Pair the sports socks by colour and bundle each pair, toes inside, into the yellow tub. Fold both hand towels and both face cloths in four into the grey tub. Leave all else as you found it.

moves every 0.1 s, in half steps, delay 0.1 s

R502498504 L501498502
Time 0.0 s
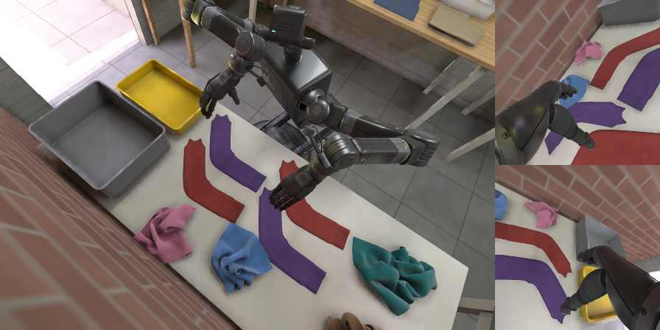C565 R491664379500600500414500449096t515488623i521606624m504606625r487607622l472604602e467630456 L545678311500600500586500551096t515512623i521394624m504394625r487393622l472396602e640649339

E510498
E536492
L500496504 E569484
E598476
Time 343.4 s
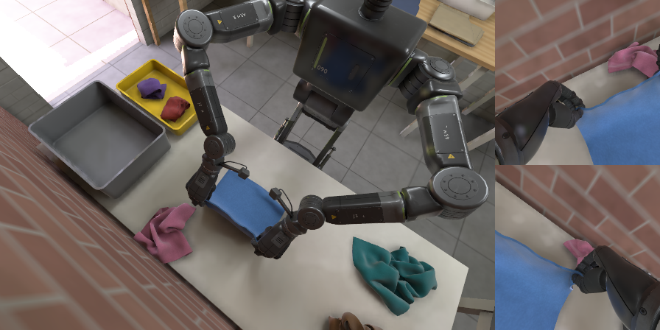C565 R480694307501600493441495419000t516546622i516559626m503552625r488549622l473551609e472610397 L523694275475596513560505580000t517453622i524445626m504447625r487452622l473450609e620614290

R515490526489500509500 L515490526487500505500
R517492525489500509500 L514490525487500505500
R520496525491500507500 L518496526487500505500
R521498527491500507500e492510516 L521498527487500505500
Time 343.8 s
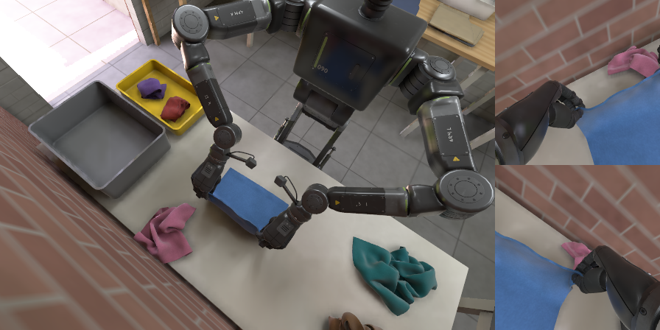C565 R482692312495599485442485420000t516546622i516559626m503552625r488549622l473551609e469610402 L526692280472596503559515580000t517453622i524445626m504447625r487452622l473450609e625617290

R523500530489500509500e494510515 L523500530487500505500e517516499
R526502533489500509500e494514515 L523500533488500507500e517516499
R526502533489500509500e494518515 L524502534488498507500e517516499
R526504533489500509500e494522515 L526504533487498505500
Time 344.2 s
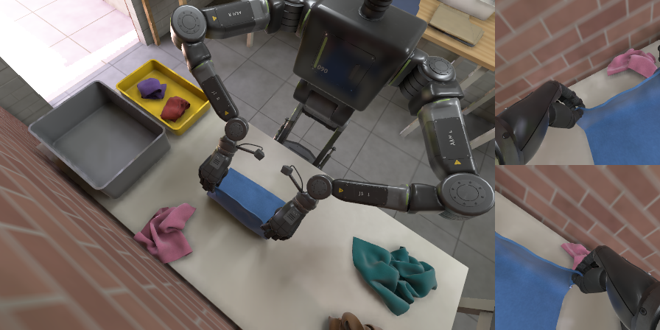C565 R487693318489597477443475422000t516546622i516559626m503552625r488549622l473551609e467613405 L530692286468594494558525578000t517453622i524445626m504447625r487452622l473450609e629620290

R523504533489500509500e494520515 L525504531487500505500
R525506531489500509500e496522511 L525506531487500505500
R525508531489500509500e499524506 L523508533487498505500
R525512531489500509500 L523510533487498505500
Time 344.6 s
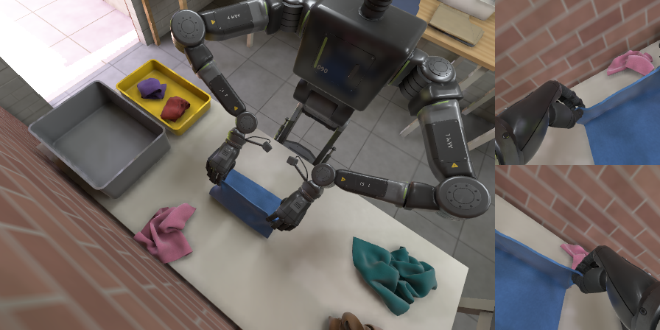C565 R492694324483594469444465424000t516546622i516559626m503552625r488549622l473551609e466617408 L535694292464592484556535575000t517453622i524445626m504447625r487452622l473450609e632625290

R525518531487500510500 L523518533485498507500
R525524531487500510500e503554510 L525524531485498507500
R523526530487500510500e504560515 L523528533485500507500
R521528530489500509500e505556513 L522528531487498505500
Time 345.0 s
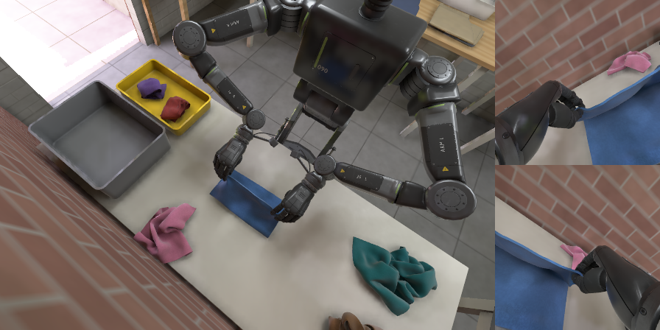C565 R496698331477589461447455428000t517546622i516559626m503552625r488549622l473551609e466625409 L539698299460588474553545572000t517452621i524445626m504447625r487452622l473450609e633632291

R521528527491500507500 L519526528489498506500
R520528525492500506500e509546511 L519526524492500506500
R516524520494500505500e508542514 L516524520494500505500
R514522517495500504500e507538515 L514522517495500504500
